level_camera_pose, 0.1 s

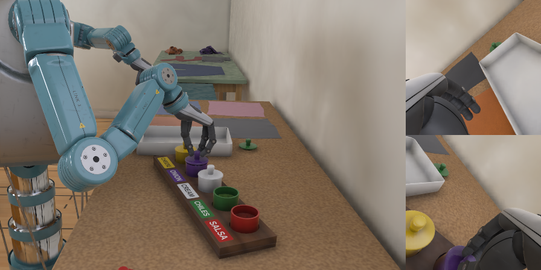R -6 370 964, 0 100 0, 95 0 32, 9, tips 15 34 125, 21 56 126, 4 59 126. L -172 315 1328, 0 100 0, -99 0 -17, 36, tips 15 -22 124, 21 -72 125, 4 -72 125. Base. Camera 458, 1 32 95, 100 -3 0
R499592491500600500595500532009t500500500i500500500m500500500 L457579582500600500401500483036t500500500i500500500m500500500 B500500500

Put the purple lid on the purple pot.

R499594491500600500595500532000t500510497i500495498m500494497 Lm500501500
